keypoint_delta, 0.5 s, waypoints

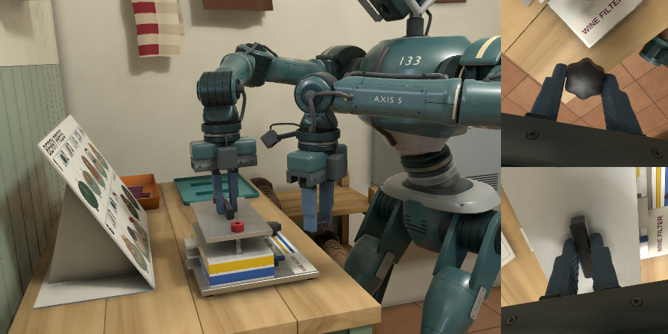R -54 263 818, 1 100 -1, 97 -1 25, 14. L 101 269 744, 0 100 1, 65 0 76, 36. Base. Camera 381, -1 23 97, 100 4 0

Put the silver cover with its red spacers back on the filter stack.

R500507500512501503487501497 L500500500494500493507500508 B499500500
